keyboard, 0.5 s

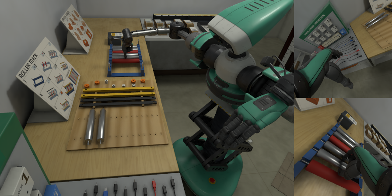R -129 654 1304, 0 100 0, -10 0 100, 17, tips 14 25 123, 15 70 125, 6 45 63, -10 43 56, -22 42 50. L 275 408 371, 0 100 0, 96 0 28, 96, tips 15 12 123, 21 -106 124, 4 -106 125, -13 -107 122, -28 -104 102. Base. Camera 710, 3 62 78, 100 -4 0

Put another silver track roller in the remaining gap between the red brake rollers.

R> a1 r44 s2 z8 index 1 -2 0 middle 0 0 2 ring 0 -1 2 little 0 -1 2
